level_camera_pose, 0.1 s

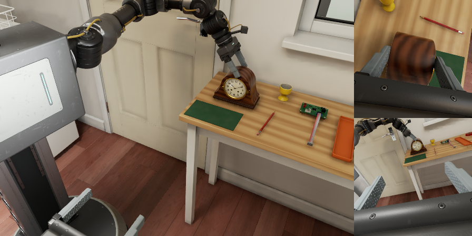R -123 472 322, 45 7 89, 89 6 -46, 110. L 252 572 1032, 52 81 -28, -47 0 -88, 80. Camera 1496, 0 62 78, 100 0 0
R469618330545507589589506454110 L563643508552581472453500412080

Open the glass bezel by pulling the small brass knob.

R469618330545507589589505454110 L563639508553580472453500412070
